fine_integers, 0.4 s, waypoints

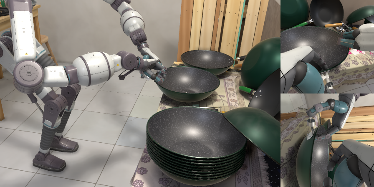R 733 -69 701, 81 3 -59, 7 99 14, 8, tips 24 37 133, 26 78 135, 8 54 93. L 622 46 652, -9 -58 -81, -99 1 10, 68, tips 27 -29 153, 27 -115 154, 4 -121 154. Base. Camera 923 -1478 1347, -20 87 -46, 97 23 2
73315,-6925,70052,1533,21957,1184,844,2419,3727,13298,2617,7809,13521,847,5415,9294,62172,4561,65179,18521,-18097,4904,6808,2680,-2925,15325,2715,-11472,15442,435,-12074,15370,0,0,0

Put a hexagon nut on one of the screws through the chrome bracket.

76817,-4045,70238,1925,24987,981,716,2420,3907,13305,2617,7709,13521,848,5418,9353,62145,4537,65123,18491,-18090,4850,5393,2643,-3303,15282,2991,-11500,15421,830,-12090,15471,-6,2,2
